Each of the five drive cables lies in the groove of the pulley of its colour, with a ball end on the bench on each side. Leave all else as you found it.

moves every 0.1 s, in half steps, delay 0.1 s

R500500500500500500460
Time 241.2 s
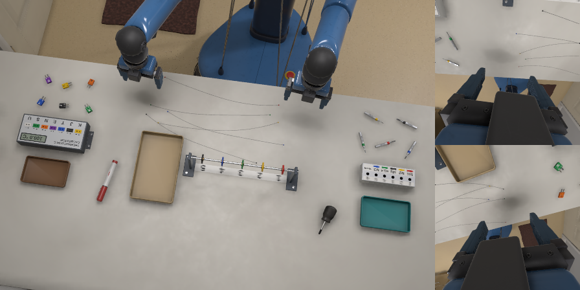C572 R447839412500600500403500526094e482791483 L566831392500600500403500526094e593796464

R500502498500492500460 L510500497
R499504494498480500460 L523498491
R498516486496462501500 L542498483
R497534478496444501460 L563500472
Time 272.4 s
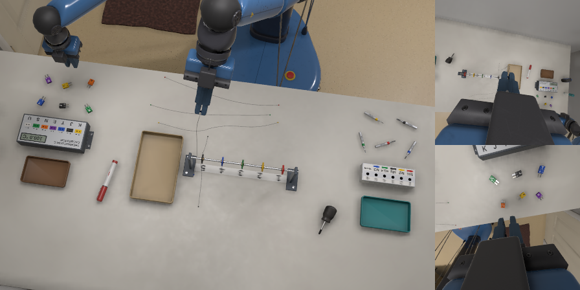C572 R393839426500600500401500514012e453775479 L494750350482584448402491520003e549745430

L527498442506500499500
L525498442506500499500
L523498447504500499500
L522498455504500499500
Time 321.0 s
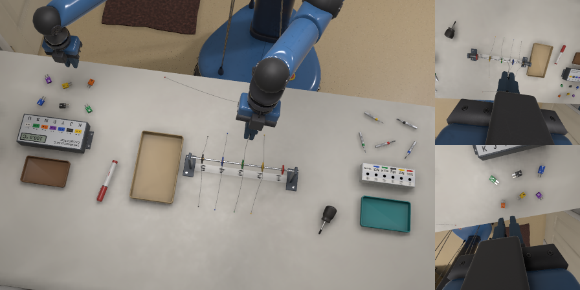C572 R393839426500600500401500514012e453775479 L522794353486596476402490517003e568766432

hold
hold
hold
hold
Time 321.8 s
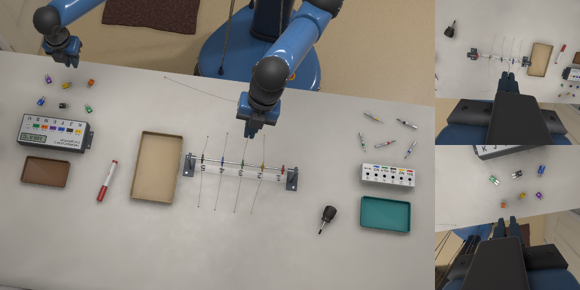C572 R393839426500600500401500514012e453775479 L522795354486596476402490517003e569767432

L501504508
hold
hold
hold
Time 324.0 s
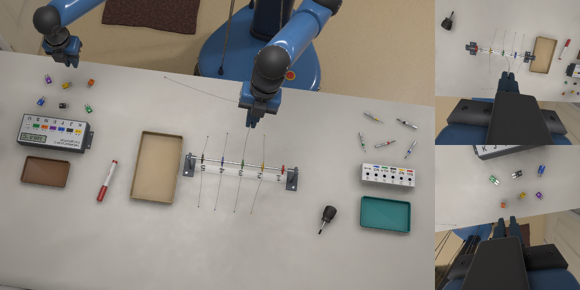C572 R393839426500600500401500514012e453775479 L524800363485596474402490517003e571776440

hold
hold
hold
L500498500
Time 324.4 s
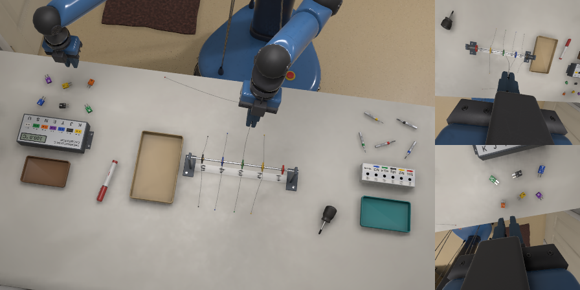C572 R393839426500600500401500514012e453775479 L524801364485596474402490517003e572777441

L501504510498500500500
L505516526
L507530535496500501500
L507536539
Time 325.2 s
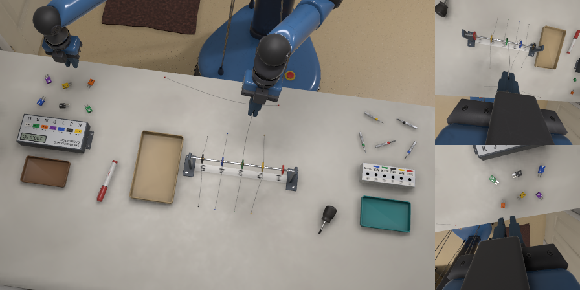C572 R393839426500600500401500514012e453775479 L527813377485595471402490517003e577787453

L509574551502498498500
L508580547503498496500
L505582540505500495500
L504582528507500495500
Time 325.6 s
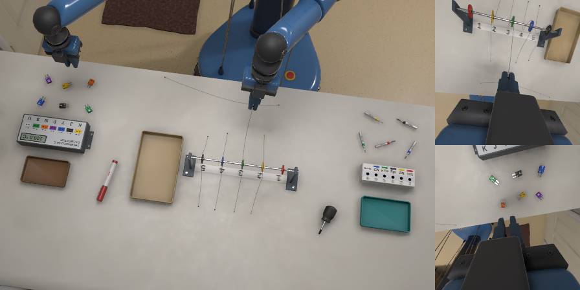C572 R393839426500600500401500514012e453775479 L528830387488595473402492516003e582793464

L500582518509498495500
L500584512509498493500
L498582502509500493500
L497582494509500493500
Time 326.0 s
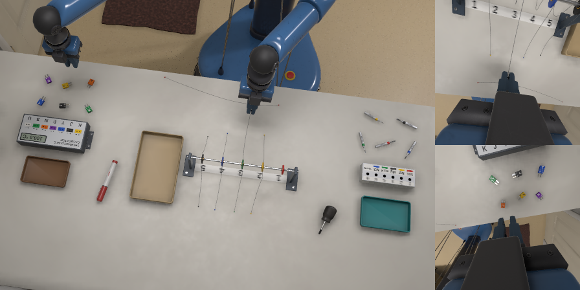C572 R393839426500600500401500514012e453775479 L528849391493598479401496515003e583794466

L496578484509498495500
L495576478509498495500
L497566476510500497500
L497556474508500497500
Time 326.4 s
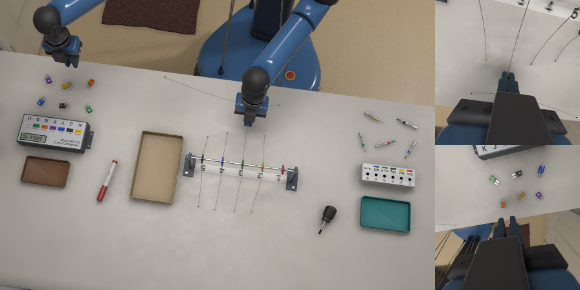C572 R393839426500600500401500514012e453775479 L527867387498599487401500514003e577789458

L495544478506500499500
L498528486506500499500
L501514496504500499510
hold
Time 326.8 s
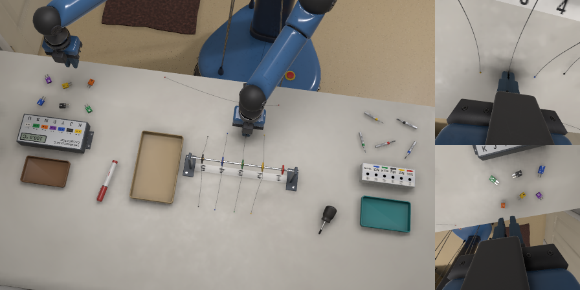C572 R393839426500600500401500514012e453775479 L527876383499600492401500514003e569779445

L500500502
hold
hold
hold
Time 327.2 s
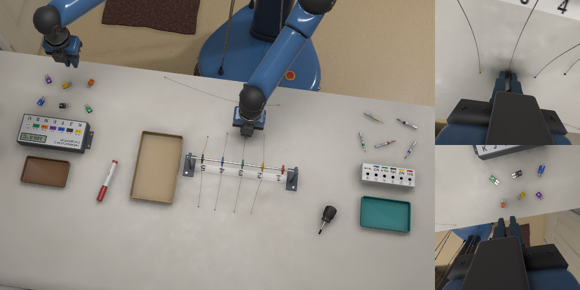C572 R393839426500600500401500514012e453775479 L527876383499600492401500514013e568777444

hold
hold
hold
hold
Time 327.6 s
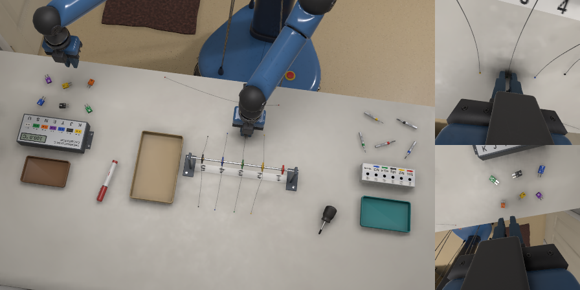C572 R393839426500600500401500514012e453775479 L527876383499600492401500514013e568777444

hold
L500482500
L502464500
L507452507500506500500
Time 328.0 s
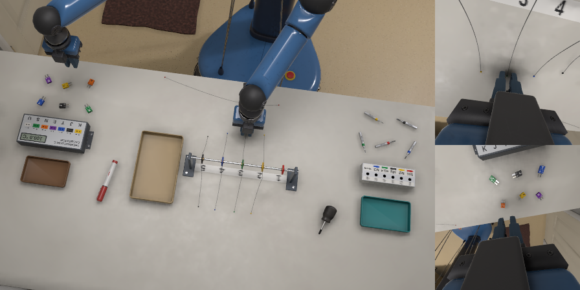C572 R393839426500600500401500514012e453775479 L527873383499600492401500514013e569779445

L516450514500516498500
L530462526501536496500
L541476535503554496500
L548488542503570496500
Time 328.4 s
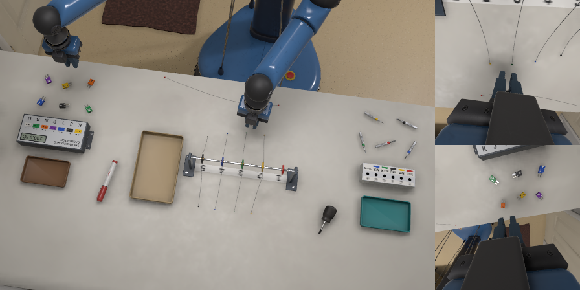C572 R393839426500600500401500514012e453775479 L531864387499600493406501534013e576787454

L554496547505582495500
L557502551505588493500
L557506551503590496500
L555508549506586497500
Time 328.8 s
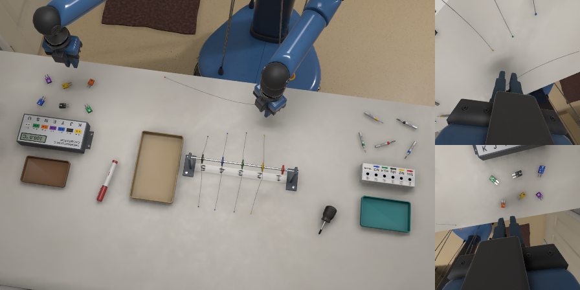C572 R393839426500600500401500514012e453775479 L543863398499600496444503583013e586795465

L548508544506576497500
L537506534504560498500
L527506523502544498500
L514504512502526500500
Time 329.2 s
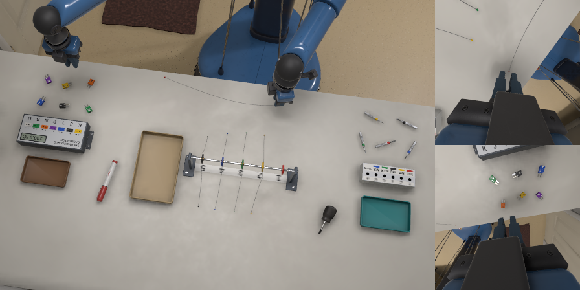C572 R393839426500600500401500514012e453775479 L553865407500600500493500600013e593798475

L505502505
hold
hold
hold
L500514500
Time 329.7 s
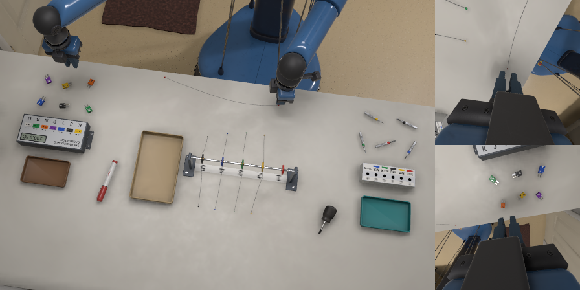C572 R393839426500600500401500514012e453775479 L554865408500600500501500600013e595799476

L500530502
L500536502
L502536500
L502530500
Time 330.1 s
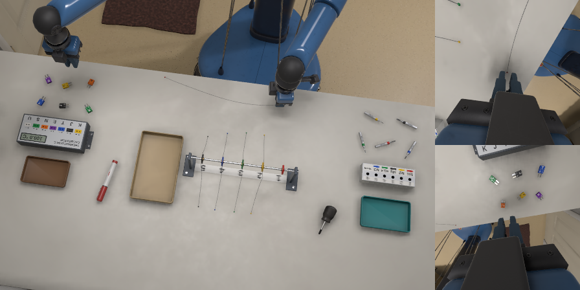C572 R393839426500600500401500514012e453775479 L554872408500600501501499600013e594799476

L500520500
L500512500
L500506500
hold
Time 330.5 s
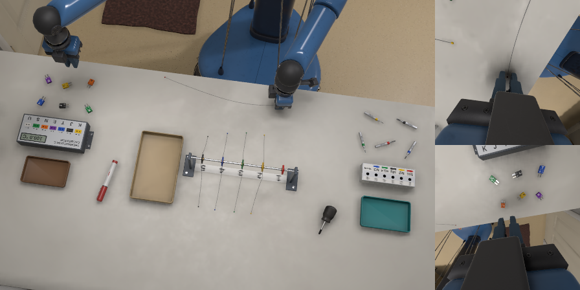C572 R393839426500600500401500514012e453775479 L554876408500600501501499600013e594799475

hold
L500500500498500500497
hold
hold
hold
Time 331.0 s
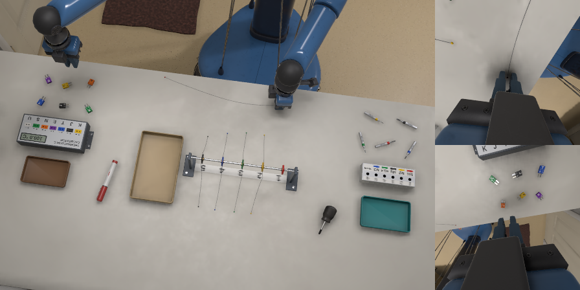C572 R393839426500600500401500514012e453775479 L554876408500600500501500600012e594799475

L500498502502500500497
hold
L500500500500500500497
hold
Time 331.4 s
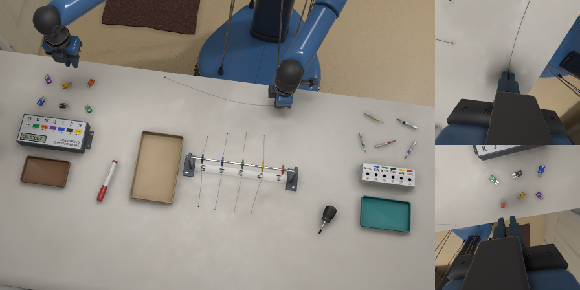C572 R393839426500600500401500514012e453775479 L554876408500600500501500600003e594799475

hold
hold
L500490500496500501500
L496476501494500503507
L487456506492498503500
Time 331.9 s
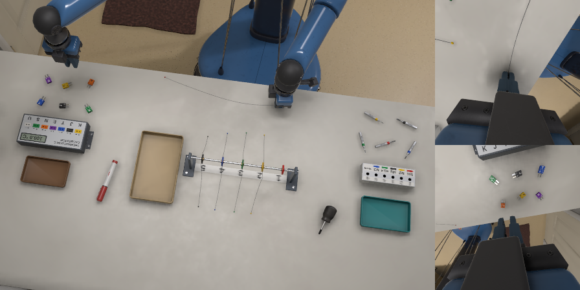C572 R393839426500600500401500514012e453775479 L554876408499600499501501600002e594799475

L473438509491496505500
L455418514489494507500
L440404520489490507500
L423400526489486509500
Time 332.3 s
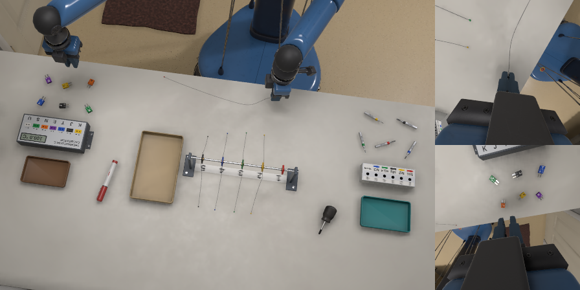C572 R393839426500600500401500514012e453775479 L548862410495600492498508600003e596800481

L411400530488482514500
L405398532488480518500
L403396533490478519500
L401396533493476521500
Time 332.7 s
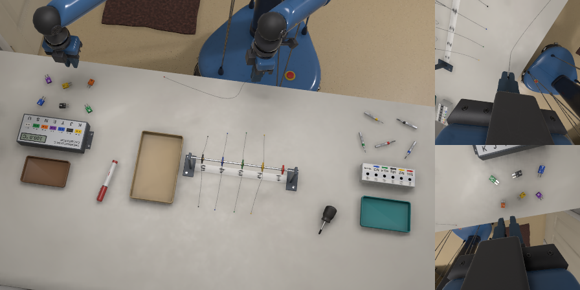C572 R393839426500600500401500514012e453775479 L529839416488597481483517597003e593800482

L400398535493476523500
L401398533493474525500
L401396533495472527500
L400398535500472528500
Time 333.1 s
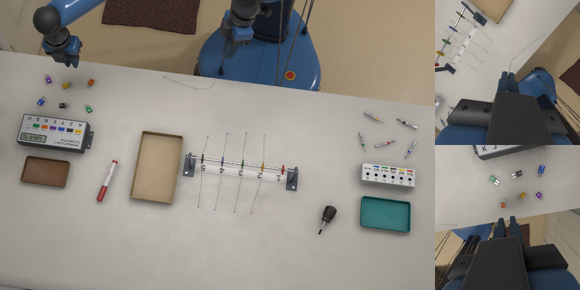C572 R393839426500600500401500514012e453775479 L507816424476593471462518591003e582797479

L400398535500474530500
L403398533502474532500
L412398525504474532500
L433398511502474532500
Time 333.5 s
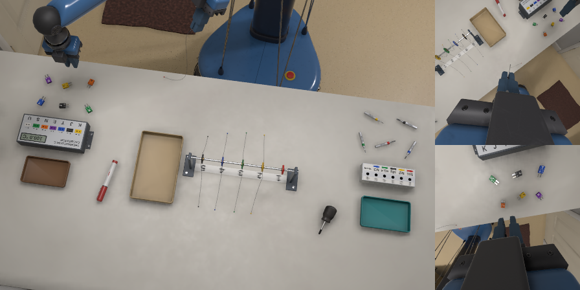C572 R393839426500600500401500514012e453775479 L485793431462586464440507580003e566791477

L457398491502474532500
L488398467502474530500
L515398446501474526500
L537408429501476524500
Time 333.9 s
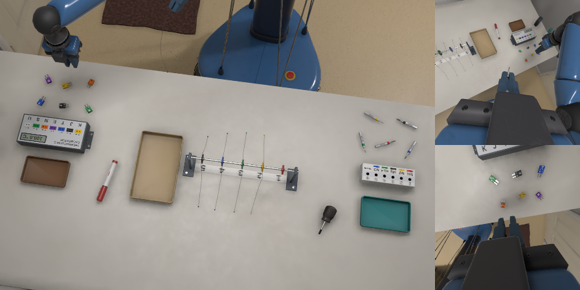C572 R393839426500600500401500514012e453775479 L475771429451576457426489566003e555784474

L550420419501476520500
L556440416500476516500
L556460416502478514500
L556480416503480510500
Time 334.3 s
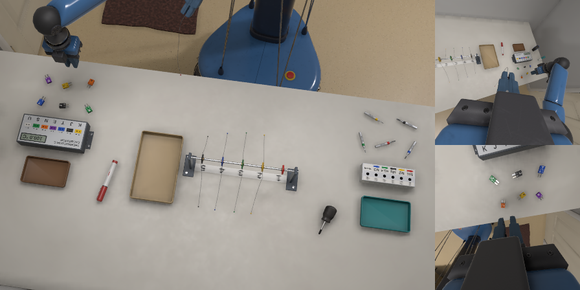C572 R393839426500600500401500514012e453775479 L485753412448568448417476551003e553780464

L556492416505480505500
L558498414504482503500
L558500414504484499500
L558500414503484494500
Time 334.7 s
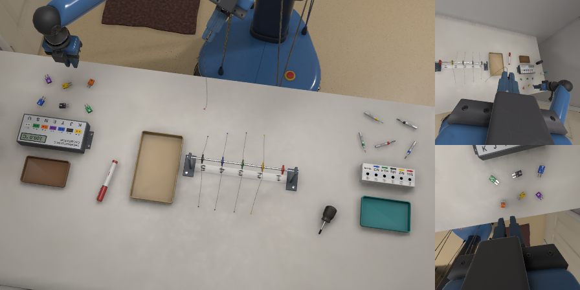C572 R393839426500600500401500514012e453775479 L498750393453567443412470538003e558778454

L560500414505486491500
L560498414504488487500
L562498415504490485500
L562498415506494483500
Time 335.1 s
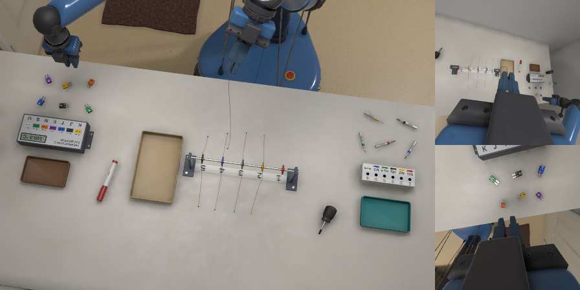C572 R393839426500600500401500514012e453775479 L511750374463572442407475527003e562773443

L562500414506496483500
L562500414508496487500
L564498413511496489500
L564498413513498488500
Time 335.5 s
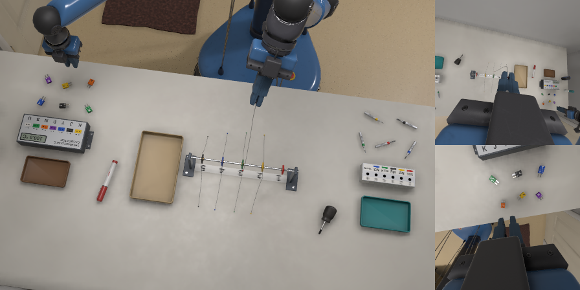C572 R393839426500600500401500514012e453775479 L524750354475579445404485522003e566764431

L562498415513498490500
L560498416513498492500
L556498420513500494500
L550498433512500496500
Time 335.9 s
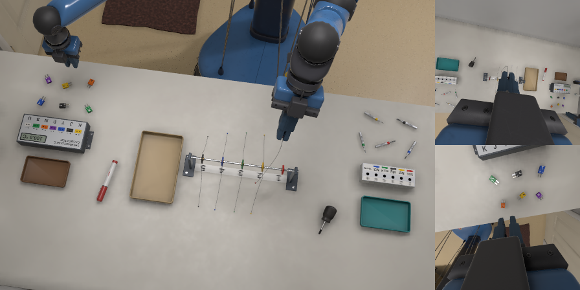C572 R393839426500600500401500514012e453775479 L538750334482587453402490519003e573751418

L540498447510500499500
L525498462510500499500
L514498480508500499500
L503498494
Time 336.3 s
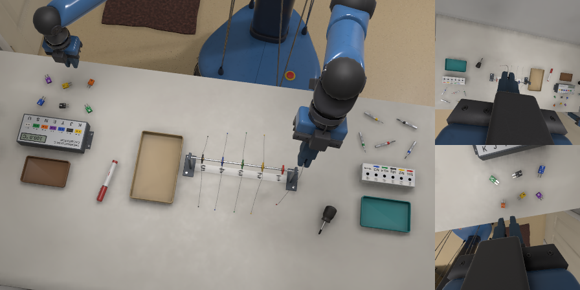C572 R393839426500600500401500514012e453775479 L548750322484591462402490518003e578737410

L500498498
hold
hold
hold
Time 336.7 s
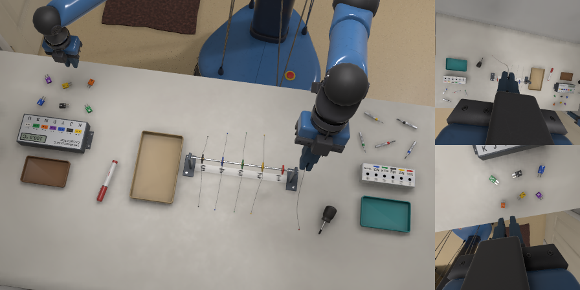C572 R393839426500600500401500514012e453775479 L548750321484592463402490518003e578734410

hold
hold
hold
hold
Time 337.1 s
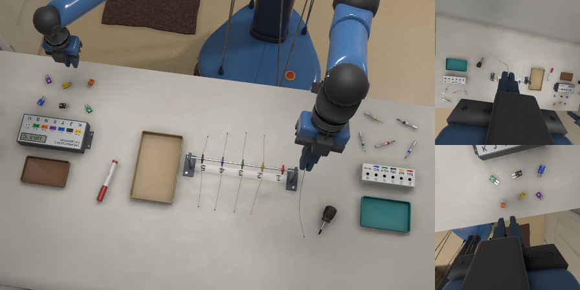C572 R393839426500600500401500514012e453775479 L548750321484592463402490518003e578734410

hold
hold
hold
hold
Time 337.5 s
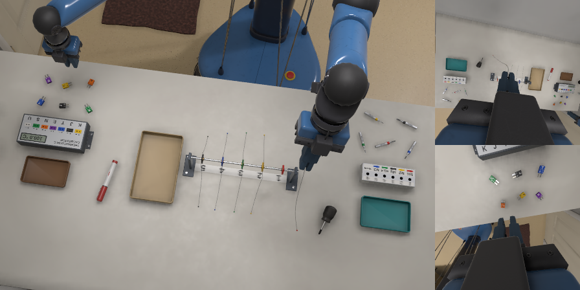C572 R393839426500600500401500514012e453775479 L548750321484592463402490518003e578734410

hold
hold
hold
hold
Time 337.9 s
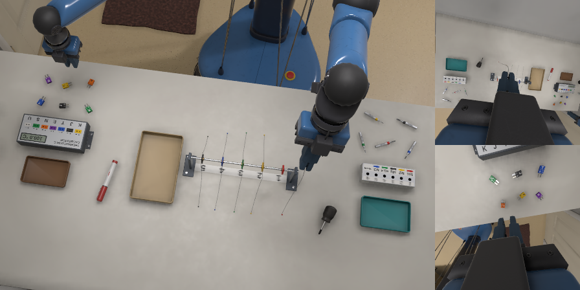C572 R393839426500600500401500514012e453775479 L548750321484592463402490518003e578734410

hold
hold
hold
hold
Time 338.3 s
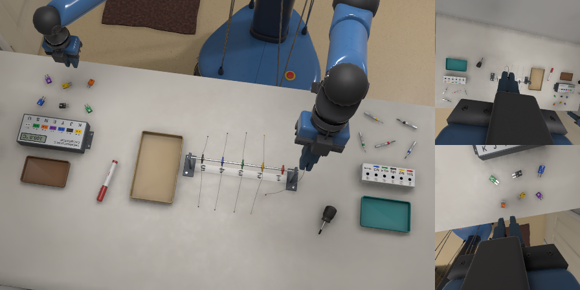C572 R393839426500600500401500514012e453775479 L548750321484592463402490518003e578734410

hold
hold
hold
hold
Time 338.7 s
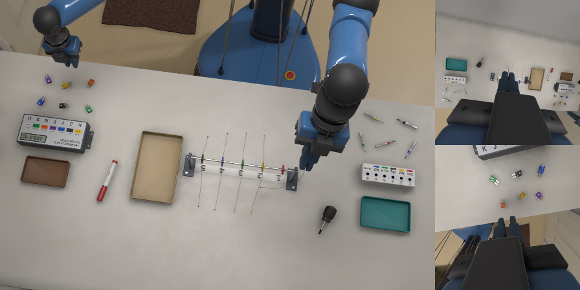C572 R393839426500600500401500514012e453775479 L548750321484592463402490518003e578734410

hold
hold
hold
hold
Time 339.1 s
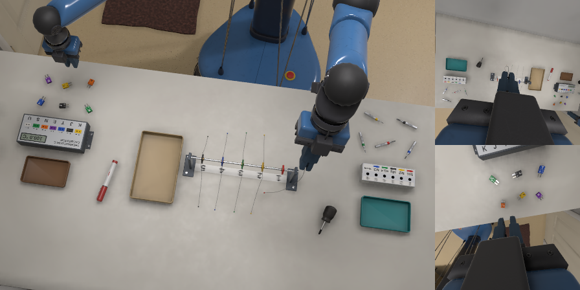C572 R393839426500600500401500514012e453775479 L548750321484592463402490518003e578734410

hold
hold
hold
hold
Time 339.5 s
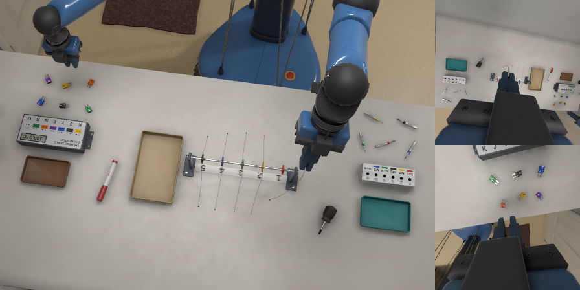C572 R393839426500600500401500514012e453775479 L548750321484592463402490518003e578734410

hold
hold
hold
hold
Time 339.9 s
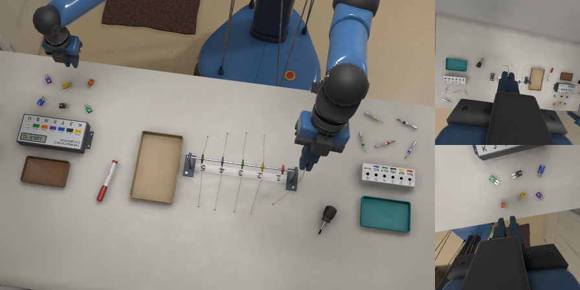C572 R393839426500600500401500514012e453775479 L548750321484592463402490518003e578734410

hold
hold
hold
hold
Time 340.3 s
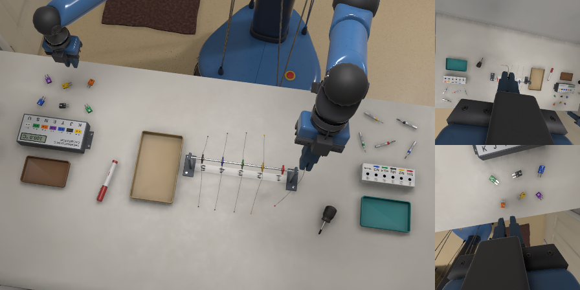C572 R393839426500600500401500514012e453775479 L548750321484592463402490518003e578734410

hold
hold
hold
hold
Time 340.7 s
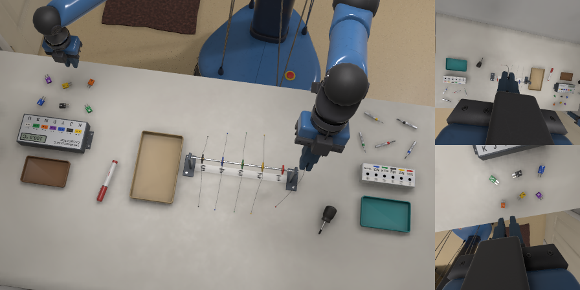C572 R393839426500600500401500514012e453775479 L548750321484592463402490518003e578734410

hold
hold
hold
hold
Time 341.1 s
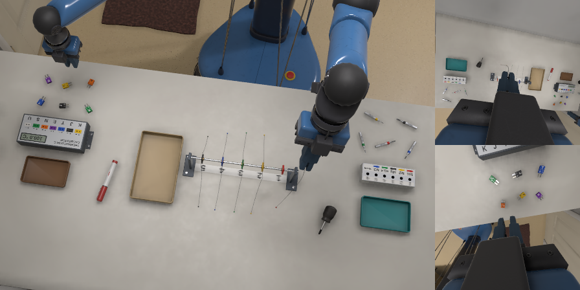C572 R393839426500600500401500514012e453775479 L548750321484592463402490518003e578734410

hold
hold
hold
hold
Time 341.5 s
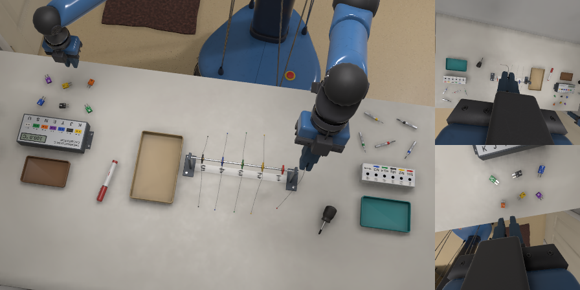C572 R393839426500600500401500514012e453775479 L548750321484592463402490518003e578734410

hold
hold
hold
hold
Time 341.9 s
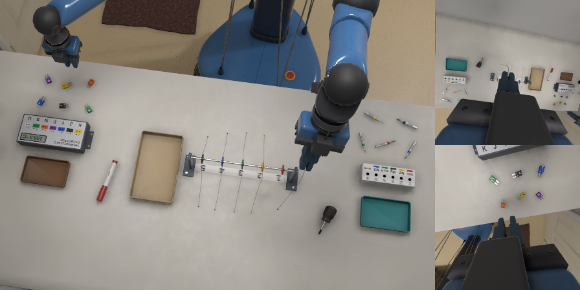C572 R393839426500600500401500514012e453775479 L548750321484592463402490518003e578734410

hold
hold
hold
hold
L500522502
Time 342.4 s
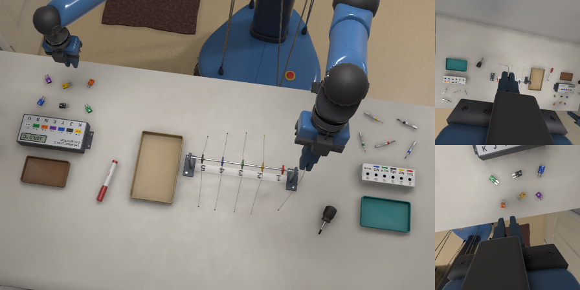C572 R393839426500600500401500514012e453775479 L548750321484592463402490518003e578734410

L502546502
L502562500502500500500
L502572500
L500580500502500500500
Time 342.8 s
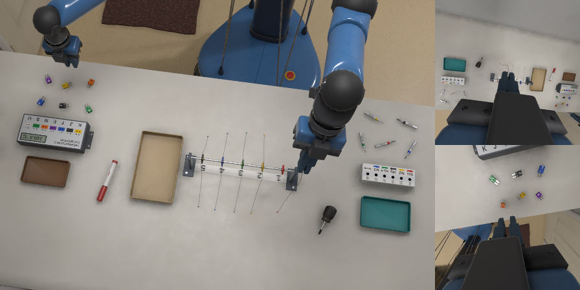C572 R393839426500600500401500514012e453775479 L548759321484592464402490518003e579739411

L500582502502500500500
L501572504504500499500
L501556508504500499500
L504540514504500499500
